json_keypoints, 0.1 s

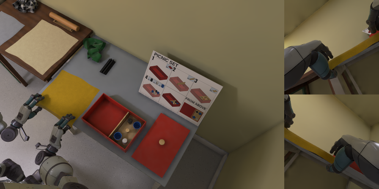R 493 -149 -4, 93 0 -37, 37 0 93, 50, tips 21 23 153, 30 93 155, 6 93 154. L 487 86 -10, 92 -1 -38, -38 -1 -92, 55, tips 21 -21 153, 30 -95 154, 6 -96 155. Base. Camera 327 -746 1287, 38 23 -90, 54 -84 1
{"right": {"points": [381.0, -148.8, 39.7, 479.7, -148.7, -37.0, 505.4, -148.5, 28.0], "thumb": [21.0, 23.1, 153.4], "index": [29.9, 93.5, 155.0], "middle": [5.5, 93.3, 154.5]}, "left": {"points": [376.2, 86.6, 36.4, 472.8, 85.5, -44.1, 501.4, 86.0, 25.0], "thumb": [21.0, -20.6, 153.0], "index": [29.7, -95.5, 154.4], "middle": [5.7, -96.2, 154.6]}, "base": [0.0, 0.0, 0.000]}

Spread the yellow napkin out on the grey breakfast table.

{"right": {"points": [381.0, -148.8, 42.8, 480.5, -148.7, -31.9, 504.6, -148.5, 28.9], "thumb": [21.0, 26.1, 153.4], "index": [29.9, 88.5, 155.0], "middle": [5.5, 89.3, 154.5]}, "left": {"points": [376.8, 85.8, 39.4, 474.0, 84.7, -39.4, 501.3, 85.1, 26.3], "thumb": [21.0, -23.6, 153.0], "index": [29.7, -92.5, 154.4], "middle": [5.7, -92.2, 154.6]}, "base": [0.0, -0.1, 0.000]}
